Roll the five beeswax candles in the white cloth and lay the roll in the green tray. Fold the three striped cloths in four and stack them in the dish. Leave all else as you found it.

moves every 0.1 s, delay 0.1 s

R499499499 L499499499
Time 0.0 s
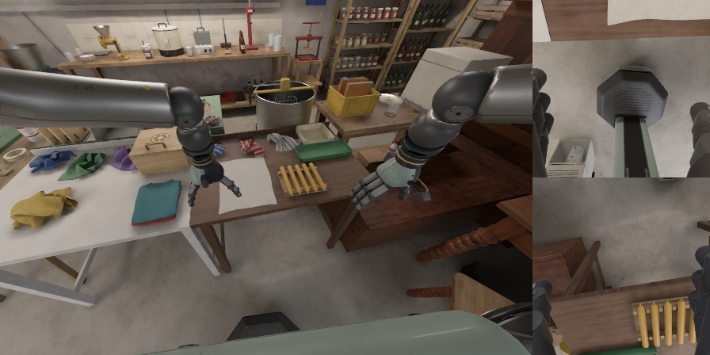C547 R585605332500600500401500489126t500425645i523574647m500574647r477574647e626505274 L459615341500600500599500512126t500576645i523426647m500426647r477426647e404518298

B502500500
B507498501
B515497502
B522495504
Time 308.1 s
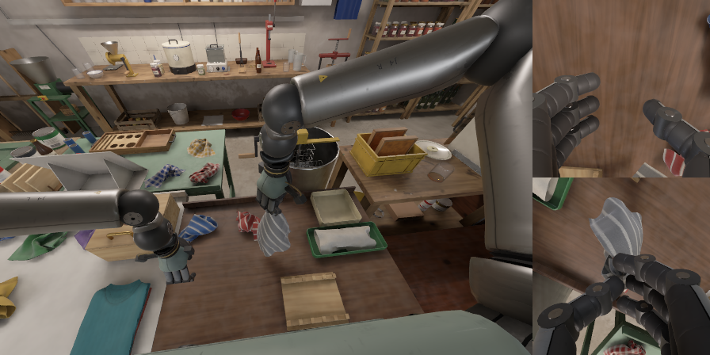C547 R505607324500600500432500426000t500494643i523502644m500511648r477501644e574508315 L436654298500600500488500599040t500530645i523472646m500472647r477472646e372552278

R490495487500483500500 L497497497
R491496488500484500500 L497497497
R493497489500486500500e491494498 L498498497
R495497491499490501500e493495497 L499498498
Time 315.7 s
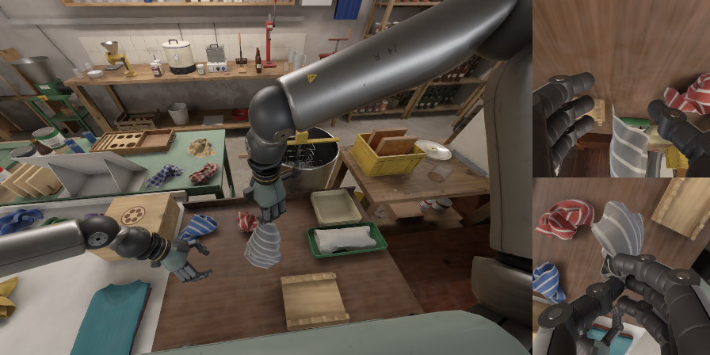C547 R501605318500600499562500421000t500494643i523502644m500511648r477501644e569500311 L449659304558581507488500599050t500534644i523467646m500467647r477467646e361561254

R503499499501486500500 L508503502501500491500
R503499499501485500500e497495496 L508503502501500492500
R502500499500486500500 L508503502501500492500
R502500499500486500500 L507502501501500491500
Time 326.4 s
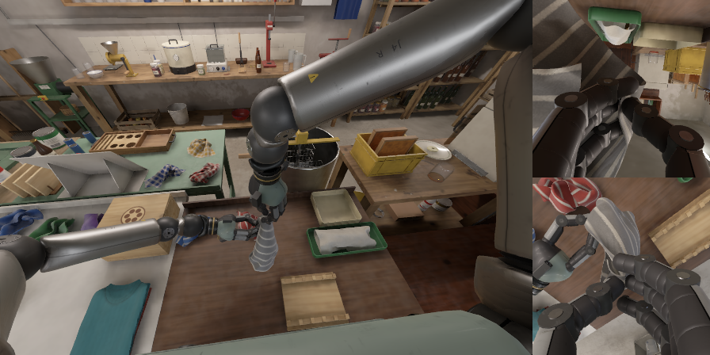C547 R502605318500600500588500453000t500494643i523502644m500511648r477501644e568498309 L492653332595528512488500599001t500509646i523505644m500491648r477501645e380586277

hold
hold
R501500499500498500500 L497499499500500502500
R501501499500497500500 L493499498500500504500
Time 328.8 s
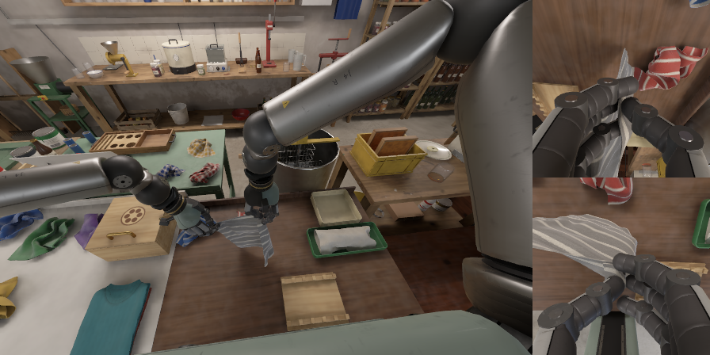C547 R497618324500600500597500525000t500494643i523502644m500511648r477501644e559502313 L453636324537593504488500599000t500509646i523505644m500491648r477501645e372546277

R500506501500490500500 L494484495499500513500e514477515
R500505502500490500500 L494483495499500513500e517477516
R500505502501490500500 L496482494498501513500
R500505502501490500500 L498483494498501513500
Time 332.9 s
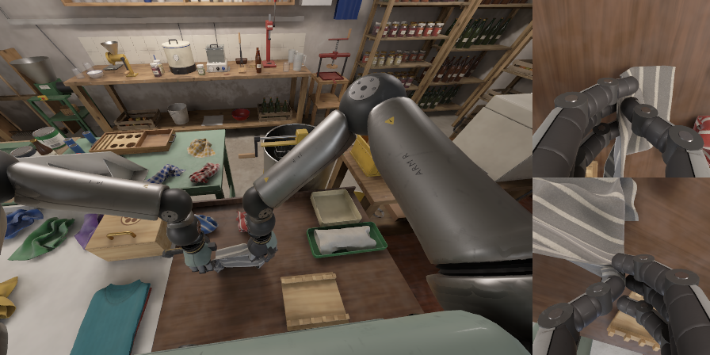C547 R497660307500600500580500560000t500494643i523501644m500511648r477501644e548538326 L451660302500600500488500599000t500509646i523505644m500491648r477501645e390550296

R503513481502500500500e494516501 L503513481502500500500e501511500
R502511481 L502511481502500500500
R503511480502500500500 L503510480502500500500
R503510480502500500500 L503510480502500500500e500519498
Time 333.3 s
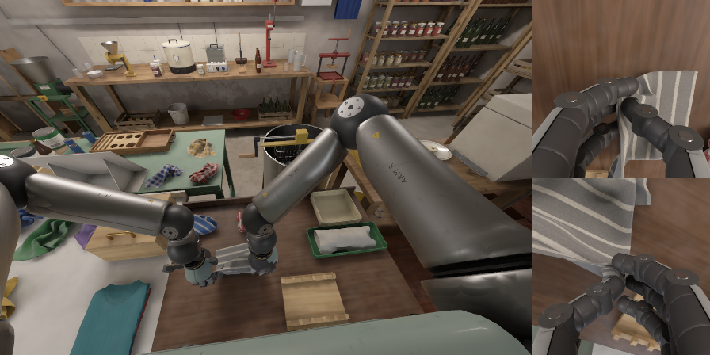C547 R498666299500600502580499560000t500494643i523501644m500511648r477501644e544544327 L452666294500600502488498599000t500509646i523505644m500491648r477501645e391556297

R503510480502500501500 L503510481502500500500e497525494
R503510481503500501500 L503510481502500500500
R503511480 L503510480502500500500
R504511480502500500500e493521499 L503510479502500500500
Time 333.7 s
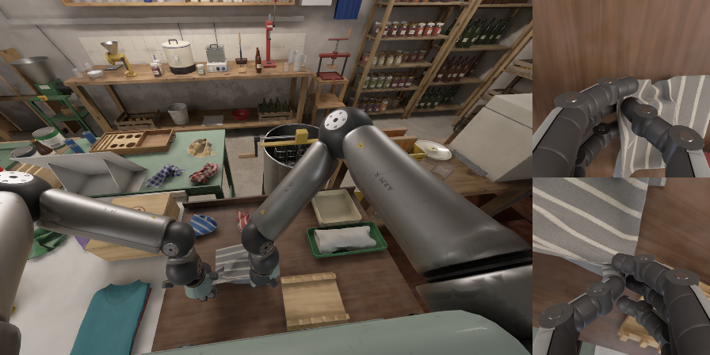C547 R499671291499600505580498560000t500494643i523501644m500511648r477501644e538550326 L453671286500600505488495599000t500509646i523505644m500491648r477501645e391565296

R504510480502500500500e496526499 L503509480502500500500e502520496
R504510479502500500500e494525497 L504509480502500500500e500525493
R503510479e495525496 L504509479e502522494
R503509479501500500500e497527496 L503509479501500501500e505518499
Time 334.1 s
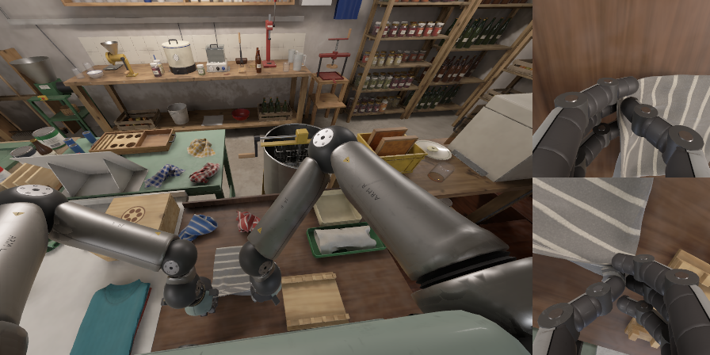C547 R500676282499600508580496560000t500494643i523501644m500511648r477501644e536561324 L454675277500600508488492599000t500509646i523505644m500491648r477501645e391574294

R503508481501500500500e497523496 L503508481
R503506484e499520496 L503506484501500500500
R503504488e503518497 L502504488
R502503491e504514498 L501502491
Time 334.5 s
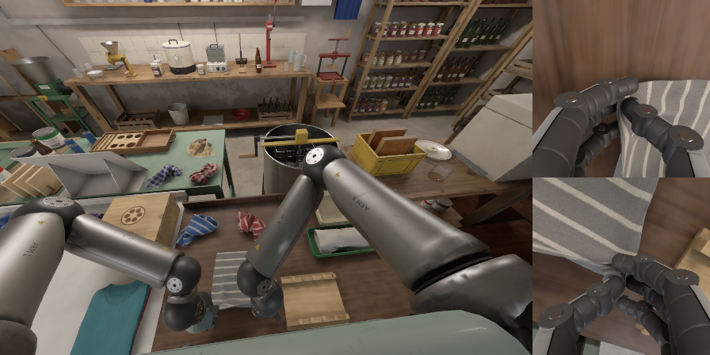C547 R501679275499600509580496560000t500494643i523501644m500511648r477501644e535571323 L455679270499600509488491599000t500509646i523505644m500491648r477501645e394580294

R501502495e503508499 L501501495
hold
hold
L501499499
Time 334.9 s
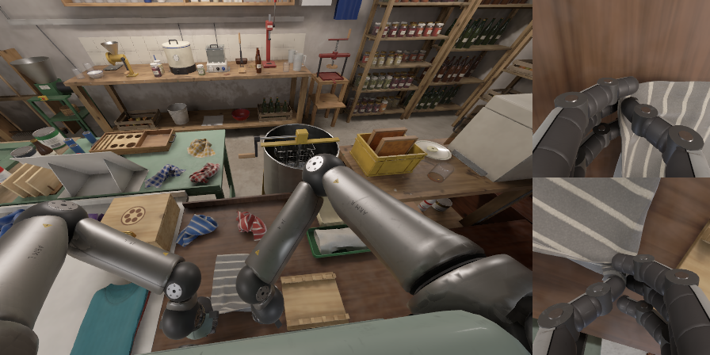C547 R501680274499600509580496560000t500494643i523501644m500511648r477501644e536573322 L455680268499600509488491599000t500509646i523505644m500491648r477501645e394581294

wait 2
R501498500500500501500 L501498501499500500500
R501496502499500502500 L500496503
R501494504497500503500 L500493505498499500500
R501493506496500504500 L501492506497500500500
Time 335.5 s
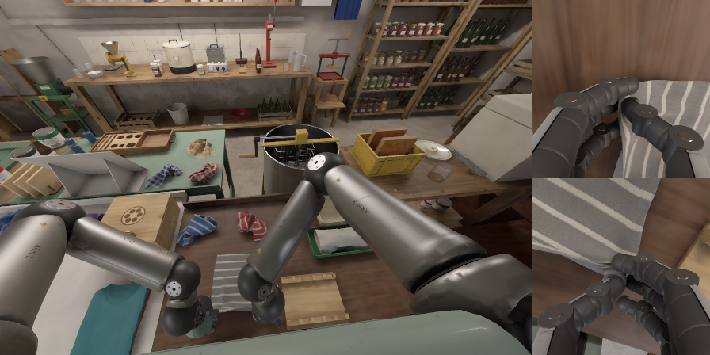C547 R501679275497600507580498560000t500494643i523501644m500511648r477501644e540571324 L455679269499600508488492599000t500509646i523505644m500491648r477501645e393579294

R502491508496500505500 L500491508496500500500
R501490509495500506500 L500490509496500500500
R500489509495500507500 L500489509495500500500
R500489509495499507500 L500489509495500500500
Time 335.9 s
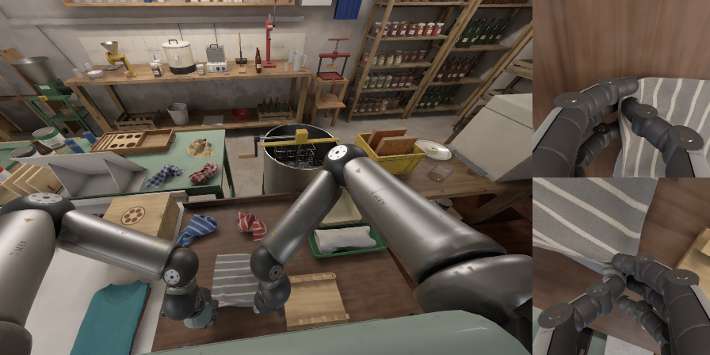C547 R501675278489599500580508559000t500494643i523501644m500511648r477501644e554567327 L455675273500600502488498599000t500509646i523505644m500491648r477501645e391573294

R500490509494500506500 L499490509496500500500
R500491510495500506500 L499491510496500500500
R500492511495500506500 L499492511496500500500
R500494511495501506500 L499493512496500499500
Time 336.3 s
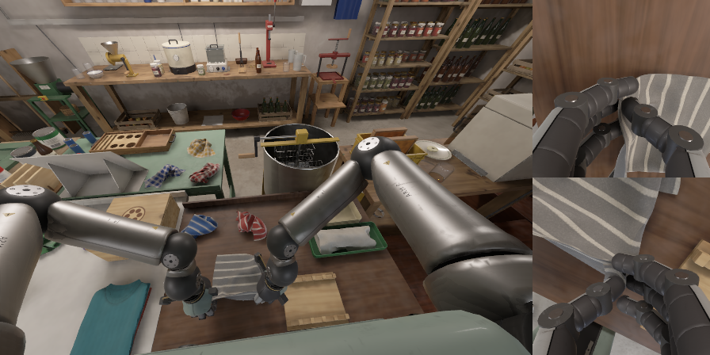C547 R500671283480598493578520559000t500494643i523501644m500511648r477501644e569564327 L454671278500600495488505599000t500509646i523505644m500491648r477501645e389568294

R500495512495501505500 L499494513496500499500
R499495513495501505500 L499495512496500500500
R499495513496501506500 L499495513496500500500
R500496513496501506500 L499495513496500500500
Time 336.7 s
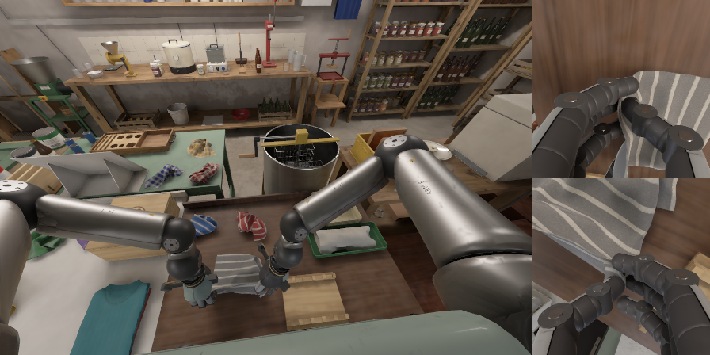C547 R500668289472595486577531556000t500494643i523501644m500511648r477501644e580562326 L454668283501599488488512599000t500509646i523505644m500491648r477502645e388564293

R500496513495500505500 L499495513496500500500
R500495512495500505500 L500495512496500499500
R500496511496501505500 L499496511497500499500e503492503
R500497509497501504500 L499496510498500500500e502493503
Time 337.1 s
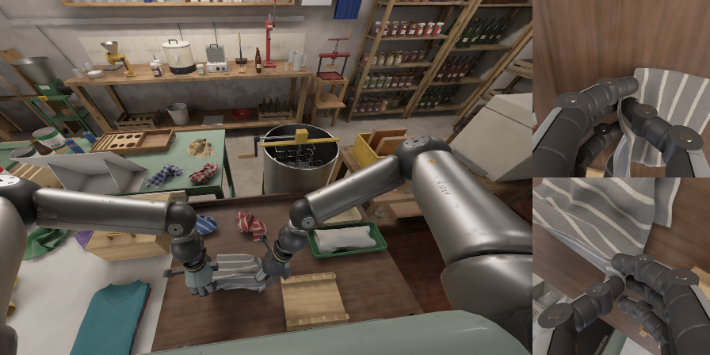C547 R499666294465591479574541553000t500494643i523501644m500511648r477501644e588562323 L453666289502598482488518598000t500509646i523505644m500490649r477502645e387561294

R500497507497501503500 L500497507498500500500e502497502
R500497505498500503500 L500498504
L499499502499500500500
hold
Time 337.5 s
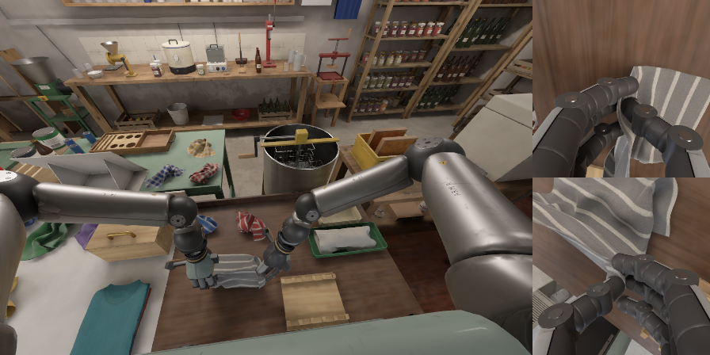C547 R499666297460589476573546551000t500494643i523501644m500511648r477501644e591562322 L453666292502598480488521597000t500508646i523505644m500490649r477502645e388561294

hold
hold
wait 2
R499500499
hold
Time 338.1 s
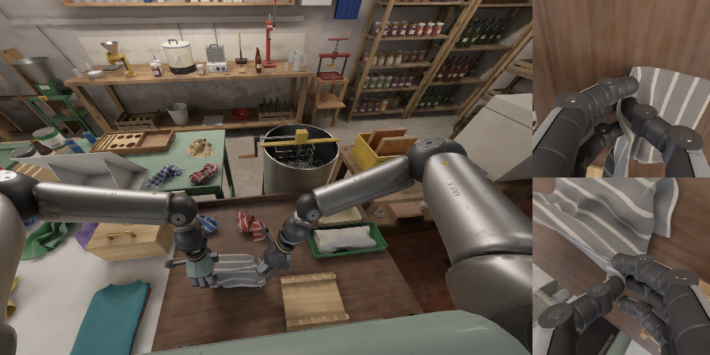C547 R499666297460589476573546551000t500494643i523501644m500511648r477501644e591562322 L452666292502598479488521597000t500508646i523505644m500490649r477502645e388560294

hold
hold
R500495501501501499500 L500496500501500500500
R500490502502502498500 L499491501503500500500
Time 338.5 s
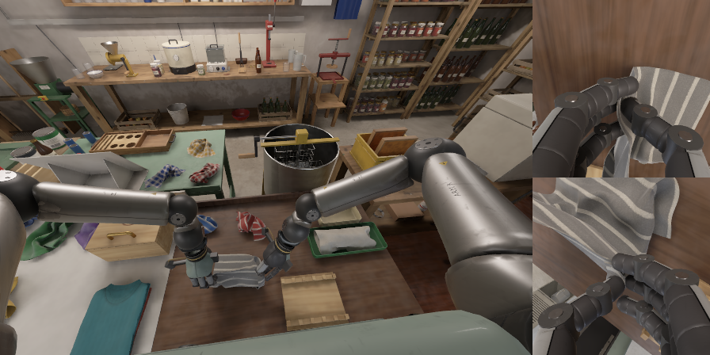C547 R498665298460589477573546551000t500494643i523501644m500511648r477501644e591561322 L452665292502598479488521597000t500508646i523505644m500490649r477502645e388560294

R499484503503503497500 L499485503504500501500
R499480503504503496500 L500480504505500501500
R499476506505504495500 L500476505506500501500
R499473506505505494500 L499474506507500501500
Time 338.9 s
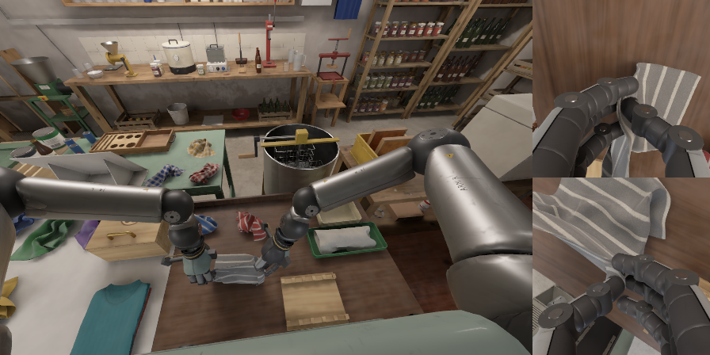C547 R498657300465592484578539549000t500494643i523501644m500511648r477501644e588555324 L452657295501599487488513598000t500508646i523505644m500490649r477502645e386555293

R498472506505505494500 L499473506507500501500
R498472507506505494500 L499472506507500500500e497479496
R499472508505505494500 L499472507506500500500e499469497
R499473507504505495500e485472501 L499473507505500501500e503469498
